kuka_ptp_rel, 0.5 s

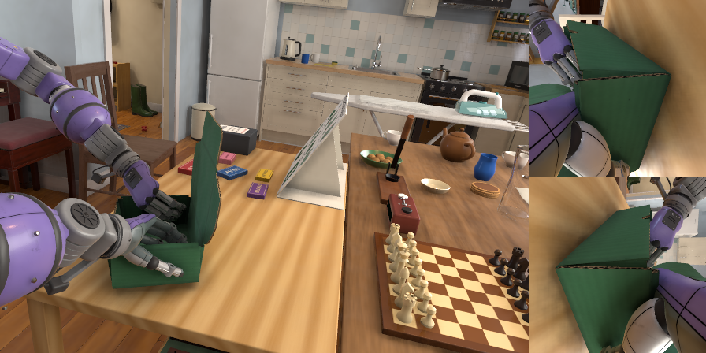R joints 73 53 -82 105 6 -17 -6, 544 -117 825, 78 -4 -62, 7 100 3, 32, tips 16 23 125, 21 72 126, 4 68 125, -13 64 122. L joints 80 46 -90 97 13 -14 -13, 564 89 811, 79 0 -61, 2 100 2, 6, tips 13 -34 125, 21 -54 123, 4 -54 124, -13 -53 121. Torso joints 436. Base. Camera 472 -700 1230, 33 87 -36, 94 -32 11

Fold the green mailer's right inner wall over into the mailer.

R: PTP_REL {A1 -29.15, A2 -3.18, A3 34.23, A4 -1.50, A5 -4.40, A6 18.06, A7 10.68}
R: GRIP(66.1)
R: SET_thumb({thumb_x -0.7, thumb_y -19.4, thumb_z -0.5})
R: SET_index({index_x 0.1, index_y 18.7, index_z -0.5})
R: SET_middle({middle_x 0.0, middle_y 18.1, middle_z 0.0})
R: SET_ring({ring_x 0.0, ring_y 19.9, ring_z 0.1})
L: PTP_REL {A1 -0.08, A2 0.05, A3 0.07, A4 -0.01, A5 0.02, A6 0.09, A7 -0.06}
L: GRIP(0.3)
L: SET_thumb({thumb_x -1.0, thumb_y 0.3, thumb_z -0.2})
L: SET_index({index_x 0.1, index_y 1.1, index_z 0.3})
